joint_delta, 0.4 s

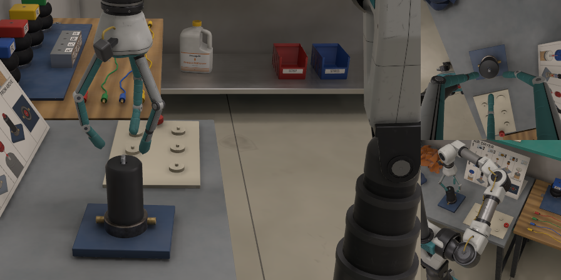R joints 114 -4 -100 77 -70 84 -66, 460 209 164, 1 0 -100, 81 -59 1, 64, tips 0 -39 198, 34 19 199, -32 19 199. Torso joints 279. Base. Camera 250 1069 606, 8 -89 -45, -99 -10 2

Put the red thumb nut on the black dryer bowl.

R488656478650469479402485t500507502i493496500m505497501 B500500500
